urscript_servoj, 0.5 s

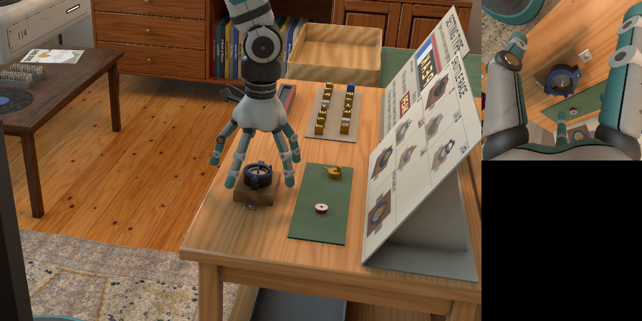R joints -13 52 104 -1 24 11, 552 115 64, 1 -1 -100, 100 5 1, 158, tips 0 -89 147, 111 -36 131, 51 70 147, -51 70 148, -107 -35 135. Torso joints 862. Camera 783 -991 661, -21 86 -46, 97 25 3
servoj([-0.2322, 0.9062, 1.8167, -0.0186, 0.4121, 0.1969])
rq_move(0)
set_thumb([0.000, -0.089, 0.147])
set_index([0.111, -0.036, 0.131])
set_middle([0.051, 0.070, 0.147])
set_ring([-0.051, 0.070, 0.148])
set_little([-0.107, -0.035, 0.135])
set_torso([0.862])

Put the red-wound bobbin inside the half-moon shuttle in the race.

servoj([-0.2322, 0.8984, 1.8195, -0.0185, 0.4172, 0.1969])
rq_move(19)
set_thumb([0.000, -0.078, 0.146])
set_index([0.113, -0.037, 0.130])
set_middle([0.048, 0.065, 0.146])
set_ring([-0.048, 0.066, 0.146])
set_little([-0.113, -0.037, 0.129])
